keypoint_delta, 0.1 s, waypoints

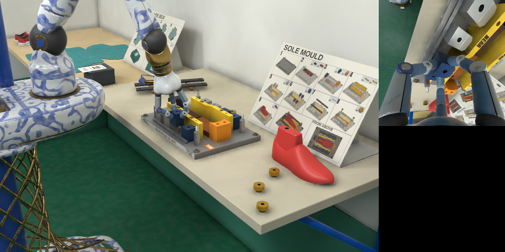R -52 573 1427, 22 97 13, 83 -26 50, 28, tips 0 -18 143, 22 8 145, -23 10 145. Base. Camera 1487, -1 40 92, 100 1 0

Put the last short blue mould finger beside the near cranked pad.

R504512507512497508488504494t500514492i470489483m532489482 B500500500
